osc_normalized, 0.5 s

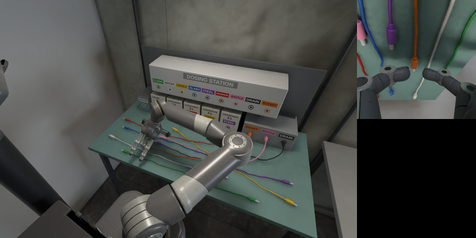R 452 322 869, -10 36 -93, -99 -15 5, 21, tips 0 -23 157, 30 125 157, 0 21 160, -30 125 157. Base. Camera -73 -213 1648, 65 40 -65, 50 -86 -2

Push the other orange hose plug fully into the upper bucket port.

[0.011, -0.026, -0.225, -0.002, 0.002, 0.034, 0.73, 0.000, 0.000, 0.000, 0.000, 0.000, 0.000, 0.000, 0.000, 0.000, 0.000, 0.000, 0.000, 0.000, 0.000, 0.000]
